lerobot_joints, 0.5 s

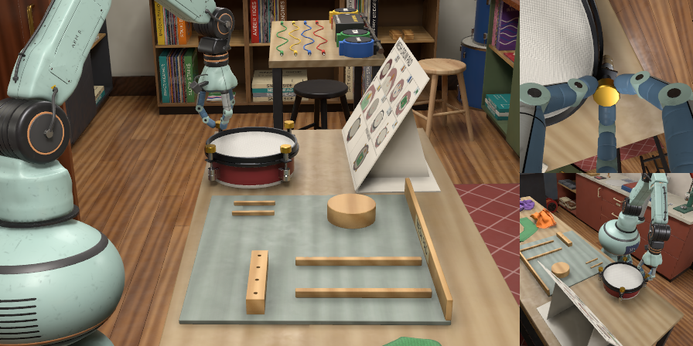R joints 36 28 91 7 53 -70, 421 -316 953, 1 -1 -100, 87 50 1, 19, tips 0 -17 145, 16 8 145, -15 10 145. Torso joints 249. Base. Camera -1341 -509 1538, 92 5 -38, 4 -100 -3
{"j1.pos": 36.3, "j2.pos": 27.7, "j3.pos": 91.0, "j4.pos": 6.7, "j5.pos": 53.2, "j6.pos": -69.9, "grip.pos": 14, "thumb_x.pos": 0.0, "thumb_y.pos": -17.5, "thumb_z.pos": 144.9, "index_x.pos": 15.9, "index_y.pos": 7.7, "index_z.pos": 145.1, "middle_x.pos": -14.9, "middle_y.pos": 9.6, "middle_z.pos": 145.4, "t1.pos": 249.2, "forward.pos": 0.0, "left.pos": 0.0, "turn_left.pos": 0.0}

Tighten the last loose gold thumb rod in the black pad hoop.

{"j1.pos": 36.4, "j2.pos": 27.6, "j3.pos": 91.0, "j4.pos": 6.9, "j5.pos": 53.2, "j6.pos": -6.1, "grip.pos": 3, "thumb_x.pos": 0.0, "thumb_y.pos": -2.1, "thumb_z.pos": 137.0, "index_x.pos": -6.1, "index_y.pos": -2.9, "index_z.pos": 132.0, "middle_x.pos": 6.0, "middle_y.pos": -3.4, "middle_z.pos": 132.0, "t1.pos": 249.3, "forward.pos": 0.1, "left.pos": 0.1, "turn_left.pos": 0.0}
